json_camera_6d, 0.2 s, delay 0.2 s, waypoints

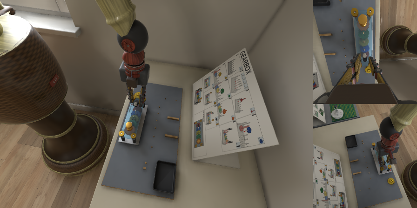R -83 -18 611, -7 57 82, -98 -18 3, 28. Base. Camera 606, 6 -57 -82
{"arm": {"position": [-0.083, -0.018, 0.611], "rotation": [-0.165, 0.803, -0.573, -0.983, -0.178, 0.034], "gripper": 0.028}, "base": [0.000, 0.000, 0.000]}

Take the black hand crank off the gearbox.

{"arm": {"position": [-0.084, -0.017, 0.613], "rotation": [-0.159, 0.805, -0.571, -0.985, -0.172, 0.033], "gripper": 0.008}, "base": [0.000, 0.000, 0.000]}
